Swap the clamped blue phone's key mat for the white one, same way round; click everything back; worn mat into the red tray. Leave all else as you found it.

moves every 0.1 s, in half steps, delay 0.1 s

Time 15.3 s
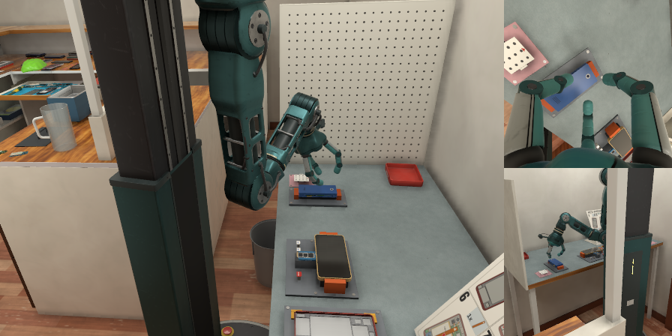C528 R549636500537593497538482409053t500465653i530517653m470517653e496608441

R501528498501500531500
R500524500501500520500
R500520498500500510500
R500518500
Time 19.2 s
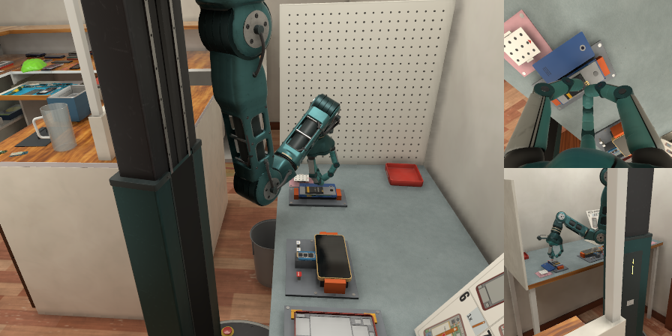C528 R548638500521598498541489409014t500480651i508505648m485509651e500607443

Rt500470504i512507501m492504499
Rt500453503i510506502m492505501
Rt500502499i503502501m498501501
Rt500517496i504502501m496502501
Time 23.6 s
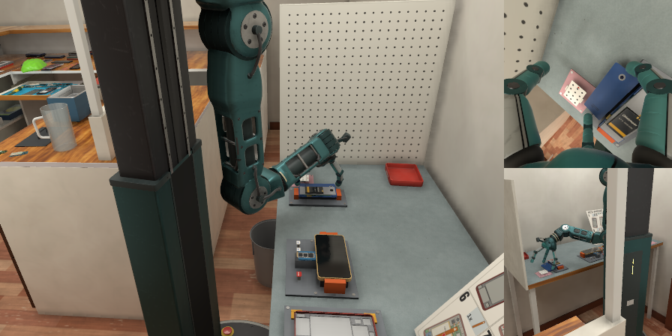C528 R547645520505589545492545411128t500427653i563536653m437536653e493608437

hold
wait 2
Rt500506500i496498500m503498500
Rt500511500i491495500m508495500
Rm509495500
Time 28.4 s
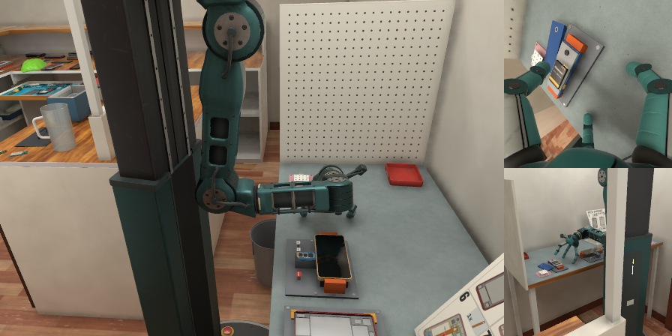C528 R547646481505581559492559420127t500428653i562536652m438536652e477607437

hold
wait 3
R500488500
R500476500
R500468500
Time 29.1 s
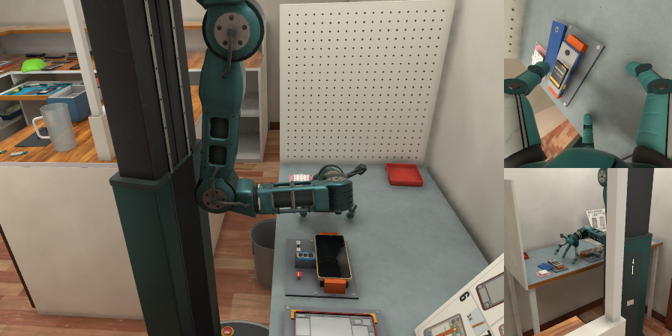C528 R547644481505581559492559420127t500428653i562536652m438536652e477607437

R500464500
R500472500
R500484500
hold
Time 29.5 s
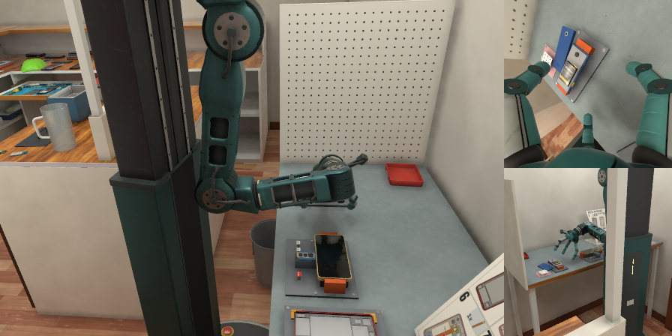C528 R547638480505581559492559420127t500428653i562536652m438536652e477607437

hold
hold
R500500502495496497500t500507500i495497500m505497500
R500498506488492493500t500513500i490494500m510494500
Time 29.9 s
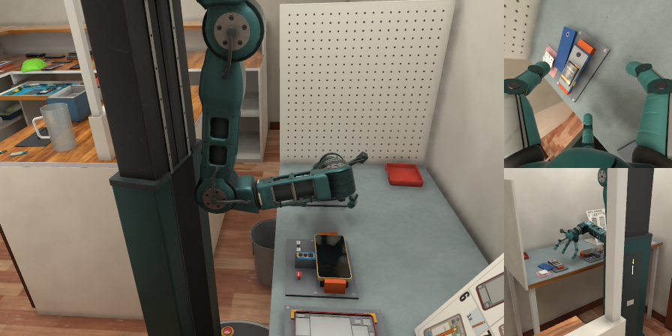C528 R547638481505581558493558419125t500429653i561535652m439535652e478607437

R499498511481490490500i489494500m511494500
R498498517477486489500i489494500m511494500
R497500521474484488500t500503499i489494500m511494500
R496500526474484488500t500503499i489494500m511494500
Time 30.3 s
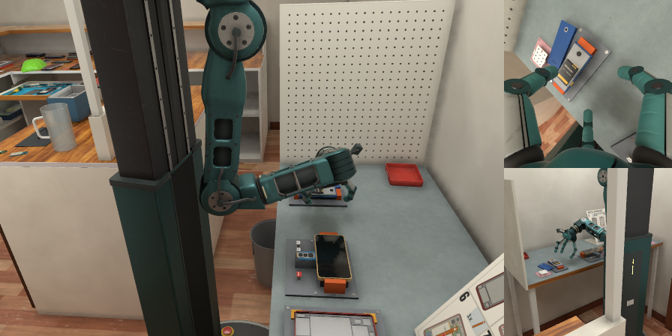C528 R547638483507589546504546411099t500441653i550529652m450529652e479607435

R496498532474484488500t500506500i489494500m511494500
R495498536474484488500t500508500i490494500m510494500
R493500539474484488500t500509500i490494500m510494500
R494498541474484488500t500511500i490494500m510494500
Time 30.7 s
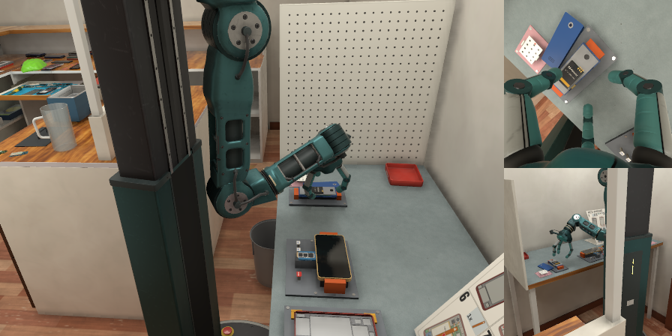C528 R546638490511595528519525405075t500448652i537521652m463521652e484608433

R493500539474484488500t500512500i490494500m510494500
R495504536474484488500t500512500i491495500m509495500
R495508530474484488500t500512500i496498500m504497500
R495510522476484487500t500512500i497498500m503498500
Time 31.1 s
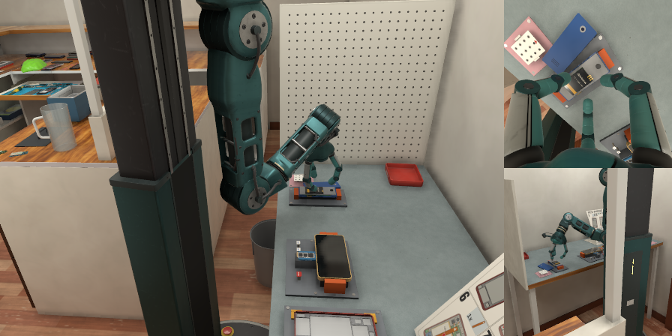C528 R545639498519598507533500406046t500464652i525515652m475515652e494608438

R497512513481486490500t500502499i495497498m505497498
R498514509486490493500t500501500i499499500m501499500
R499516504t500501500i499499500m501499500
R498516500t500508499i494497498m506497498
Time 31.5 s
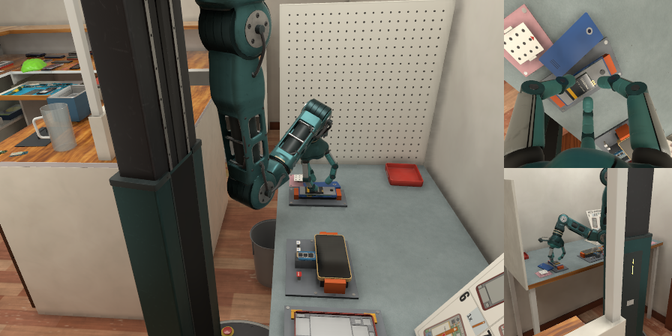C528 R545641500524597498540488409039t500469652i523513652m477513652e496608440

R500512498500500500500t500501500i501500500m499500500
R500508498t500501500i499500500m501500500
R500506500t500499501i504502502m496502502
hold
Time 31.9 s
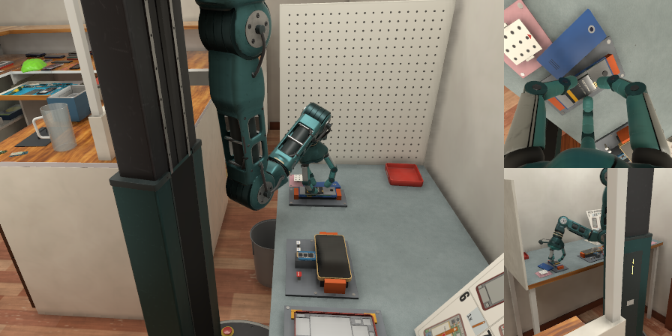C528 R545644500524597498540488409035t500472652i522512652m479512652e495608440

hold
hold
R500498500
hold
R500498500
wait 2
